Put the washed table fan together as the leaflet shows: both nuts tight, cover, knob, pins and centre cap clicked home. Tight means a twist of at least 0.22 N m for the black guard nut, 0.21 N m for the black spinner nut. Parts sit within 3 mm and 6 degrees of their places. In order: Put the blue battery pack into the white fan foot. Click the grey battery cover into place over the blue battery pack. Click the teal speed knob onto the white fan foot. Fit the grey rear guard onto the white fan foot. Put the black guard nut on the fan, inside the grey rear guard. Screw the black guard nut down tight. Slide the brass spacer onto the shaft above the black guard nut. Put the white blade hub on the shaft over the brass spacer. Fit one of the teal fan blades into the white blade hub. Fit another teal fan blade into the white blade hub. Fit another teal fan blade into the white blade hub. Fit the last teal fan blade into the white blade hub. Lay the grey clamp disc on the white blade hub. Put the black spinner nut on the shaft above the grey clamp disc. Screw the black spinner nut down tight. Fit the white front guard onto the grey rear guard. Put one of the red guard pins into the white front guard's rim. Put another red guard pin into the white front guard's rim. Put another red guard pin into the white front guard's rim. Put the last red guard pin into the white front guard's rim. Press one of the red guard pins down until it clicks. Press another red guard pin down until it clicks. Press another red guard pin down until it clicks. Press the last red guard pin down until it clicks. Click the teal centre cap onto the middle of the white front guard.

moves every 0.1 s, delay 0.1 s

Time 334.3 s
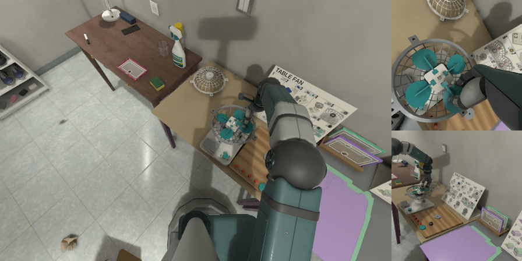C565 R561671337475577442532563571005t516534624i521557624m505551625e549576266 E590565

hold
hold
hold
hold
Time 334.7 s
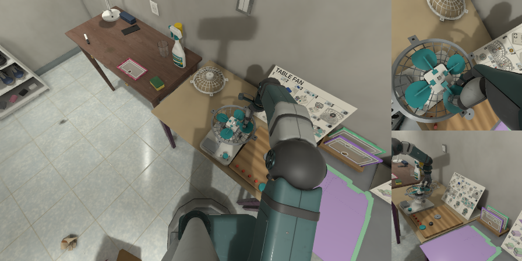C565 R561671337475578442532563571005t516534624i521557624m504551625e549576266 E590565

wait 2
R500500499503500499500
R500500498505500499500
R500500498507500498500
R500501498509501498500
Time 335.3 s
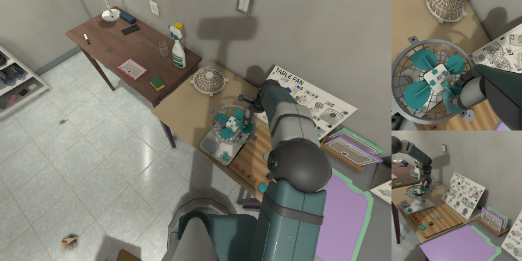C565 R561672337476581446533559574005t516534624i521557624m504551625e549573265 E590565

R500501497509501498500
R500501497508500498500
R500501498506500498500
R500502499504500499500
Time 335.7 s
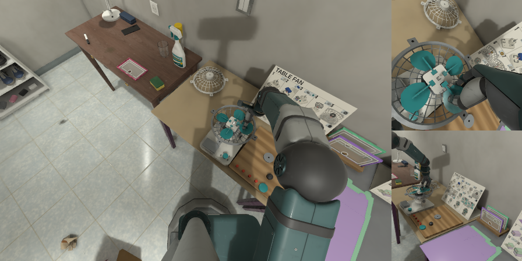C565 R561672336478587456535549580005t516534624i521557624m504551625e548566262 E590565

R500503499
hold
R499502499
hold
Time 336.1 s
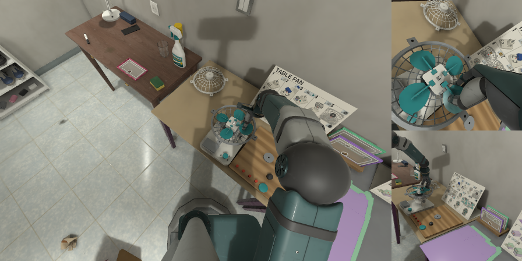C565 R561673336478588459535547581005t516534624i521557624m504551625e548565261 E590565

R498500500
R498500500
hold
R499501500
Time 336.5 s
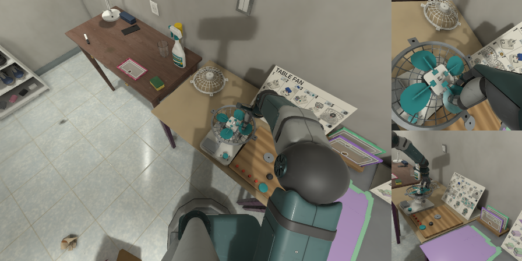C565 R560674336478588458535547581005t516534624i521557624m504551625e547565261 E590565

R500501500
hold
R501501500
hold
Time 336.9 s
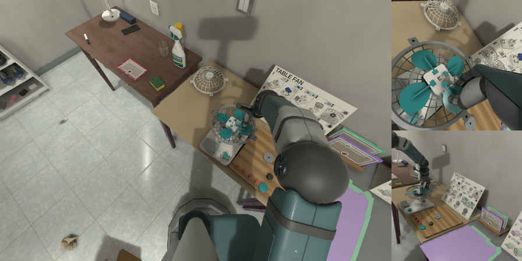C565 R560674336478588458535547581004t516534624i521557624m504551625e547565261 E590565

R501501500499500500500
R500500500497500501500
R500501500497500501500
R500501501497500501500
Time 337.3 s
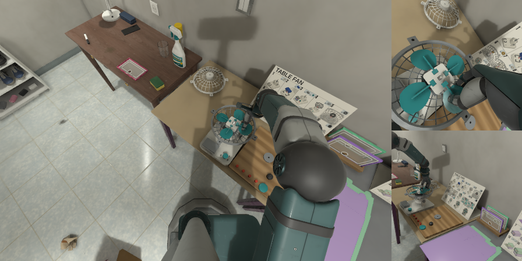C565 R560674336478587456535549580004t516534624i521557624m504551625e548566262 E590565

R500501500497501501500
R501501500497501501500i500497500
hold
R500501500
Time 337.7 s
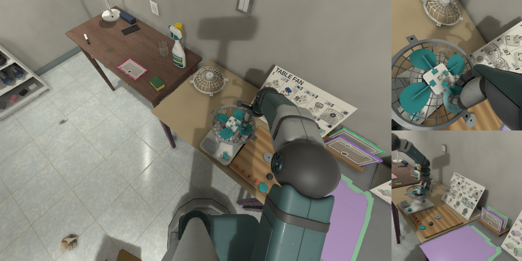C565 R560675336476585453535553577005t516534624i521557625m504551625e548569263 E590565

hold
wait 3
R500499500
Rt500509498i499495498
hold
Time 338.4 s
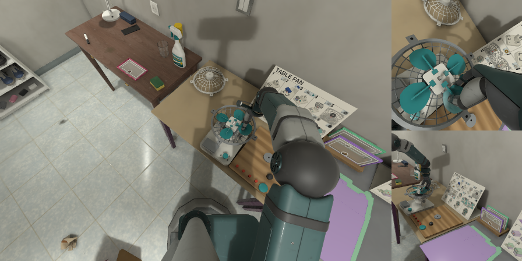C565 R560675336476585453535553577005t516534624i521558625m504551625e548569263 E590565

hold
R500502500500499500500
R501505500
R501507500500499500500
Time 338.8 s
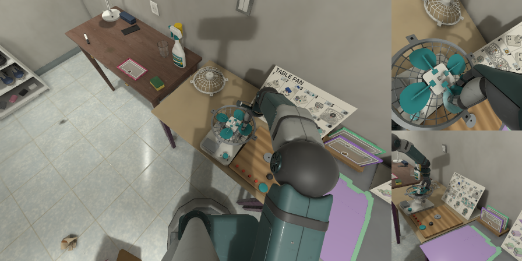C565 R560676336477585452534553578005t516534624i521556624m504551625e548570263 E590565

R501507500499499500500
R500507500499499500500
R500506500499499500500
R500503500500499500500
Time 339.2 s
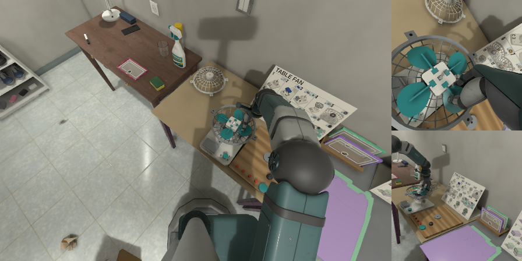C565 R560679336477584451533554578005t515534624i521556624m504551625e548572265 E590565

hold
Rt500510497i500498500m501493496
hold
hold
